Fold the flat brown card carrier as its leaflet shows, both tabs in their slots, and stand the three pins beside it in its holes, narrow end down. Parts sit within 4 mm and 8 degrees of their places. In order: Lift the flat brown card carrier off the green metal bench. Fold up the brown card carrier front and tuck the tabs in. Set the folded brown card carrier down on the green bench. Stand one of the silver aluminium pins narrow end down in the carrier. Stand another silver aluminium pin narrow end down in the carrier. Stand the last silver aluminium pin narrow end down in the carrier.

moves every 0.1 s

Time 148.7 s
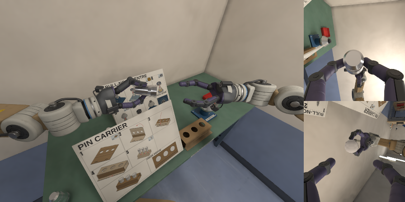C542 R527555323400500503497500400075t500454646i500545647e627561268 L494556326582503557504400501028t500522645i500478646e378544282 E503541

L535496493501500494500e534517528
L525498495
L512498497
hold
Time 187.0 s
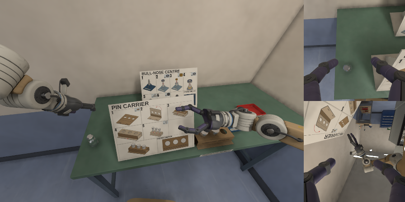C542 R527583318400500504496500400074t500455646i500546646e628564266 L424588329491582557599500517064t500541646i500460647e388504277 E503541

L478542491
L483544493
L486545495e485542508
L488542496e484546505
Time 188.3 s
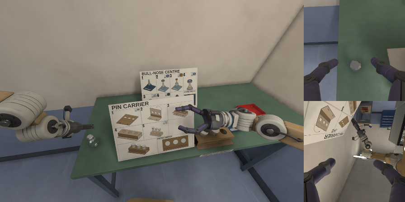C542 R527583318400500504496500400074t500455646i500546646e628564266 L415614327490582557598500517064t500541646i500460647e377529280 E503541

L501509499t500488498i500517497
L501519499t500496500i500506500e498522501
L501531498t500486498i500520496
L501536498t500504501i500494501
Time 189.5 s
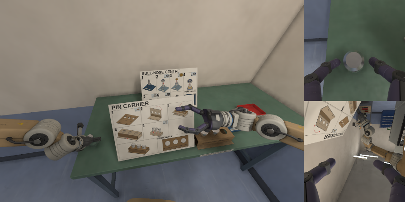C542 R527583318400500504496500400074t500455646i500546646e628564266 L416641327490582556598500518056t500537646i500465646e376550279 E503541

hold
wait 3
L501498499
hold
L501498499
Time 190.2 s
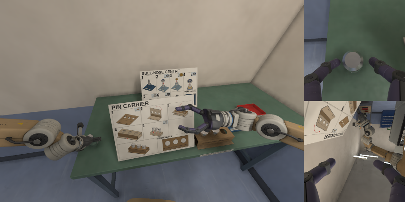C542 R527583318400500504496500400074t500455646i500546646e628564266 L416641327490582556598499518056t500537646i500465646e376550279 E503541

hold
hold
L499499499t500495500i500505500
L497498498500501501500
Lt500495500
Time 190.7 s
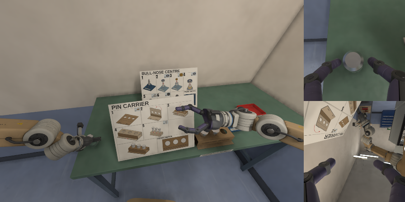C542 R527583318400500504496500400074t500455646i500546646e628564266 L416641327490582556598500517049t500533646i500468646e375550279 E503541

Lt500495500i500505500
Lt500495500i500505500
Lt500495500i500505500
Lt500495500i500505500
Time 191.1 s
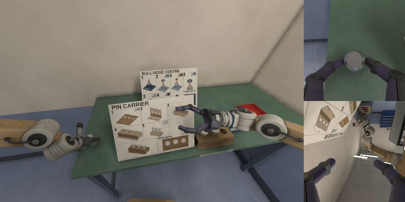C542 R527583318400500504496500400074t500455646i500546646e628564266 L416641326490582556599500517040t500528646i500472646e375550279 E503541

Lt500495500i500504500
Lt500498500i500504500
Lt500501500i500505500
Lt500490497i500514496
Lt500479492i500527489
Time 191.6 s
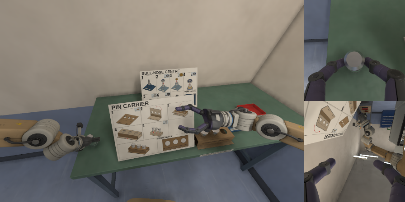C542 R527583318400500504496500400074t500455646i500546646e628564266 L416641326490582556599500517033t500526646i500477647e375550279 E503541

L500498499t500471487i500536481
L500493499t500473488
L500487499t500473488i500537481
L501477499501500499500
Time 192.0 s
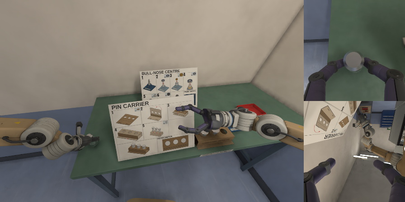C542 R527583318400500504496500400074t500455646i500546646e628564266 L416639326490582556599500517028t500523645i500478646e375549279 E503541

L501468498501500498500
L503466497500500494500
L505469495500501490500
L507474494501501486500
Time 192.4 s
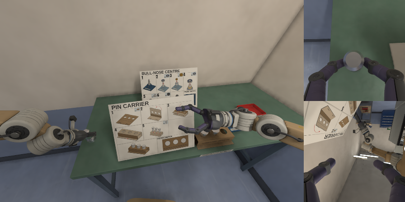C542 R527583318400500504496500400074t500455646i500546646e628564266 L417627325497582557598492516028t500523645i500478646e370543273 E503541

L509476493501502482500
L510476492501502480500
L510476492502503480500
L510476493502503480500
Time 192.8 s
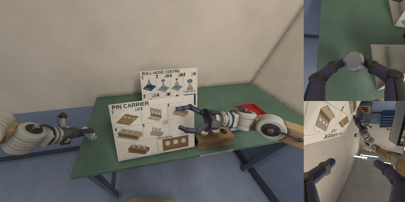C542 R527583318400500504496500400074t500455646i500546646e628564266 L421617323520579558593466513028t500522645i500478646e362543255 E503541

R501499499 L511476492502502479500
R503499497 L511476492502502479500
R505500495 L510477492501503479500
R504499495 L510477492501503479500
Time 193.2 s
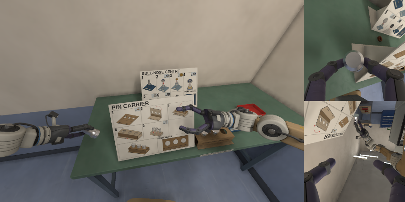C542 R528583318400500504496500400074t500455646i500546646e629564265 L426609320541570559582444510028t500522645i500478646e358544240 E503541

R502499497 L510477493502502480500
L511477493502502480500
L511478492501502480500
L513479492501502480500
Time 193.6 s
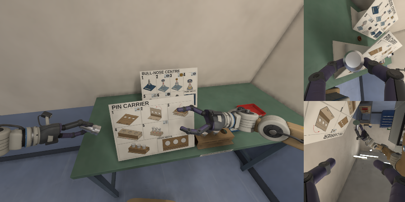C542 R528583317400500504496500400074t500455646i500546646e629564265 L431599317563552558560420506028t500522645i500478646e358544232 E503541

L516480493501502481500
L523482494501502482500
L531485496501502484500
L541488498501502486500
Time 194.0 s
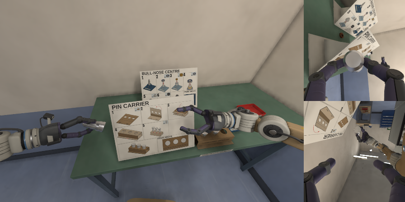C542 R528583318400500504496500400074t500455646i500546646e629564265 L441592316575533557538408504028t500522645i500478646e358545233 E503541

L550489499501502487500
L554491500501501488500
L556492500501501489500
L558492500501501489500
